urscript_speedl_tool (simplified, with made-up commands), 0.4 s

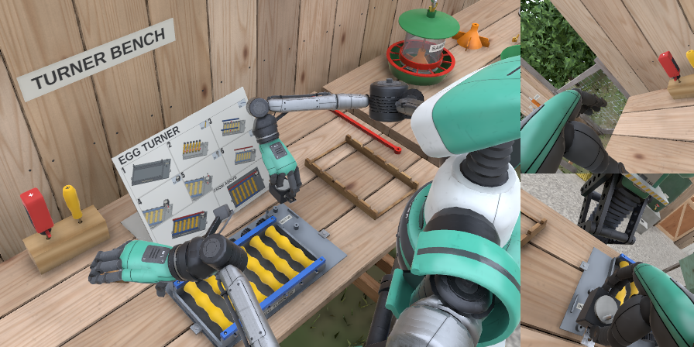R 73 1007 997, 0 100 1, 57 1 -82, 50, tips 15 12 124, 24 77 126, 7 77 125, -10 43 56, -22 42 51. L -220 802 559, -42 90 8, 88 43 -18, 96, tips 15 12 123, 21 -106 124, 4 -106 125, -13 -107 122, -28 -104 102. Base. Camera 1123, 1 70 72, 100 -1 0

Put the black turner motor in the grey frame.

right: speedl(in_tool([-0.017, 0.045, 0.117, 0.01, 0.01, -0.28]), a=5)
right: rq_move(161)
right: set_thumb([0.000, 0.000, 0.000])
right: set_index([0.000, 0.000, 0.000])
right: set_middle([0.000, 0.000, 0.000])
right: set_ring([0.000, 0.000, 0.000])
right: set_little([0.000, 0.000, 0.000])
left: speedl(in_tool([0.000, 0.000, 0.000, 0.00, 0.00, 0.00]), a=5)
left: rq_move(0)
left: set_thumb([0.000, 0.000, 0.000])
left: set_index([0.000, 0.000, 0.000])
left: set_middle([0.000, 0.000, 0.000])
left: set_ring([0.000, 0.000, 0.000])
left: set_little([0.000, 0.000, 0.000])
set_base([0.000, 0.000, 0.000])
